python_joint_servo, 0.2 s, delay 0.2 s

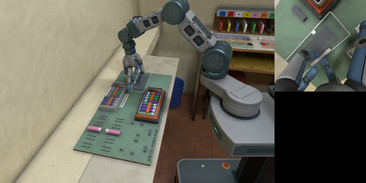R joints 60 -34 41 85 4 61 -16, 510 -338 34, -14 3 -99, 96 -24 -14, 8, tips 0 -13 159, 126 0 136, 0 13 158, -20 0 125. Torso joints 562. Base. Camera 458 687 686, 4 -81 -59, -100 -2 -3
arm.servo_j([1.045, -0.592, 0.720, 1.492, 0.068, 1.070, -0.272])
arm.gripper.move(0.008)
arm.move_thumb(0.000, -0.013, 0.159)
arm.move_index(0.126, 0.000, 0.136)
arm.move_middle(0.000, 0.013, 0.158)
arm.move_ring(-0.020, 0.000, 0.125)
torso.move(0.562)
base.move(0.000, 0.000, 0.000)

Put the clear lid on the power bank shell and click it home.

arm.servo_j([1.045, -0.591, 0.721, 1.491, 0.068, 1.069, -0.272])
arm.gripper.move(0.000)
arm.move_thumb(0.000, -0.005, 0.154)
arm.move_middle(0.000, 0.002, 0.153)
